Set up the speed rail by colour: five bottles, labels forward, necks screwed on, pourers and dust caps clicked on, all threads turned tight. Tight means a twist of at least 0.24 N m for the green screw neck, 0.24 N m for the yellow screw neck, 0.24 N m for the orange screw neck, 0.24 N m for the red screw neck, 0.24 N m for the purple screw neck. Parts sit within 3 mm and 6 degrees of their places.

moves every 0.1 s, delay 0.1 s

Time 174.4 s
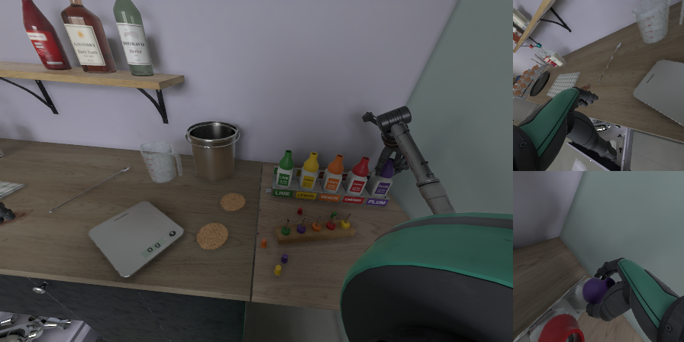C534 R615585384500600500594500533053t515513625i524581626m506580626r490541557l478541551e593573297 L375583304500600499558500418096t515512623i521394624m504394625r487393622l472396602e401589220 E464529

R500500500500468500500t500497500r500499505
R500500500500460500500l501498503
R501499499500455500500r500500502l501498503
R501500499500454500500r500500502l501499503
R501501499500453500500r500500502
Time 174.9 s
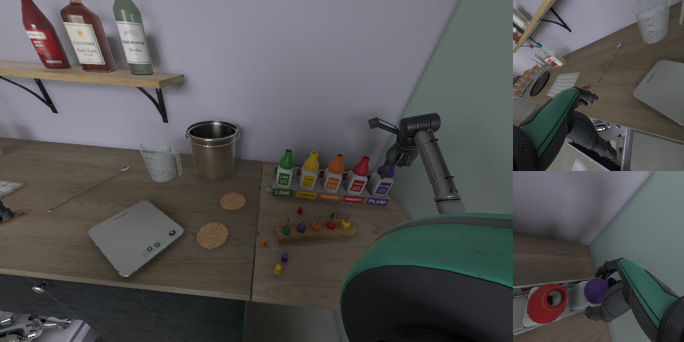C534 R615585384500600499554501584061t515509625i524584626m506585626r490540563l479539557e595578289 L376582304500600499557500418096t515512623i521394624m504394625r487393622l472396602e401588220 E464529

R501500500501453501500r500500502l500500502
R501500500501457501500t500504500i500495500m500495500r500501502l500500502
R500499500501464500500e505486505
R500499500501475500500t500504500i500495500m500495500
R500499499500488500500t500504500i500495500m500494500
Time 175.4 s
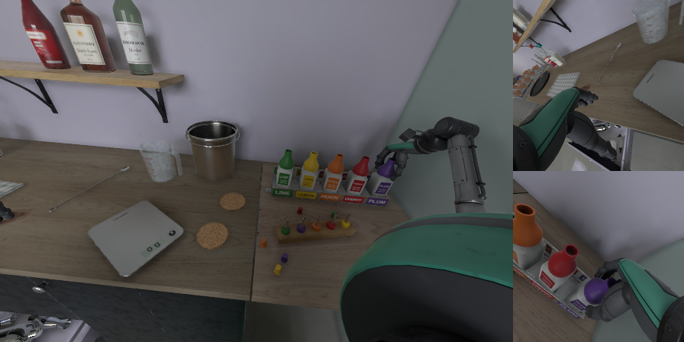C534 R615585384500600500483500599053t515512625i524580626m506581626r490540566l479539559e597573290 L375582304500600499557500418096t515512623i521394624m504394625r487393622l472396602e401589220 E464529

Rt500504500i500495500m500494500
Rt500504500i500494500m500494500
R500500500500507500500i499498499m500498499
R500500500500519500500t501513498i499496499m500496498r500500498l500501498
R500500500500533499500t502521496i499492498m500492497r500500497l501500497
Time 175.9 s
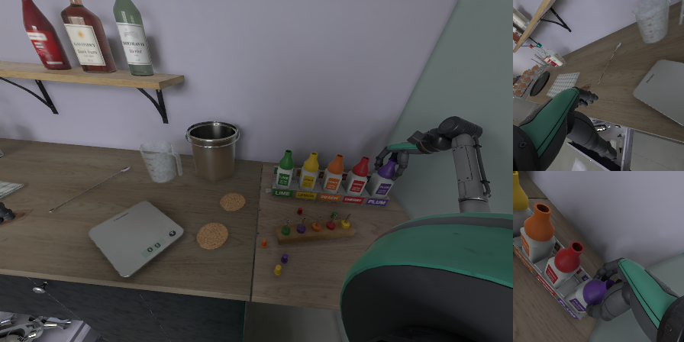C534 R615586384499600500484500599048t515513625i524576625m506576626r490540566l479539559e596575290 L375582304500600499558500418096t515512623i521394624m504394625r487393622l472396602e401589220 E464529

R499500500499544499500t502521496i499490498m500491497r500500497l501500497
R499500500500550500500t502521496i499488498m500488497r500500497l501500497
R499500500500553500500i499487498r500500497
R499499500500553500500r500500497l500500498
R499499500500553500500r500500497l500500498
